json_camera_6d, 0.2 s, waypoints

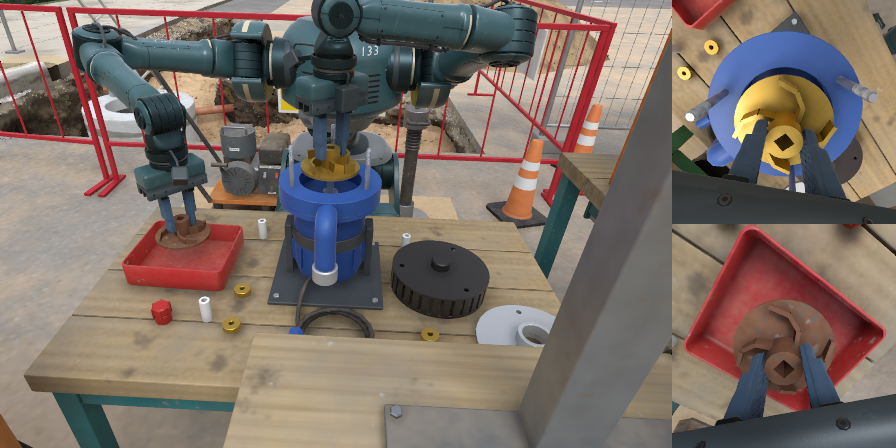R -295 -5 814, -3 84 54, -72 36 -59, 31. L -9 -125 720, -4 84 54, 79 -30 53, 32. Base. Camera 1260, 3 -85 -53
{"right": {"position": [-0.295, -0.005, 0.814], "rotation": [0.692, 0.405, -0.598, -0.722, 0.357, -0.593], "gripper": 0.031}, "left": {"position": [-0.009, -0.125, 0.720], "rotation": [-0.613, -0.444, 0.654, 0.789, -0.303, 0.534], "gripper": 0.032}, "base": [0.000, 0.000, 0.000]}

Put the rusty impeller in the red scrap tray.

{"right": {"position": [-0.295, -0.007, 0.813], "rotation": [0.692, 0.405, -0.598, -0.722, 0.356, -0.594], "gripper": 0.000}, "left": {"position": [-0.008, -0.123, 0.723], "rotation": [-0.613, -0.444, 0.654, 0.789, -0.303, 0.534], "gripper": 0.000}, "base": [0.000, 0.000, 0.000]}
